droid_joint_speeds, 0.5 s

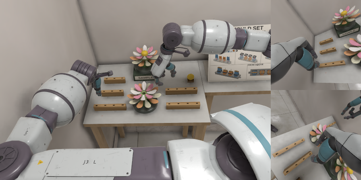R joints 88 14 -77 90 75 -82 -30, 655 136 151, 16 -34 -93, -14 92 -37, 32, tips 21 22 153, 22 94 155, 9 55 93. L joints 108 78 -104 106 -115 47 -141, 683 481 169, 0 0 -100, -100 0 0, 5, tips 21 -40 153, 24 -76 155, 8 -55 93. Torso joints 526. Base. Camera -100 410 928, 68 -10 -72, -25 -96 -11

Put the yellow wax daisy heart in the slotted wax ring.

[-0.27, 0.52, 0.29, 0.16, -0.18, 0.43, 0.71, 0.73, 0.000, 0.000, 0.000, 0.000, 0.000, 0.000, 0.000, 0.000, 0.000, -0.01, 0.00, 0.00, 0.00, 0.00, -0.01, 0.00, 0.96, 0.000, 0.000, 0.000, 0.000, 0.000, 0.000, 0.000, 0.000, 0.000, 0.002, 0.000, 0.000, 0.000]
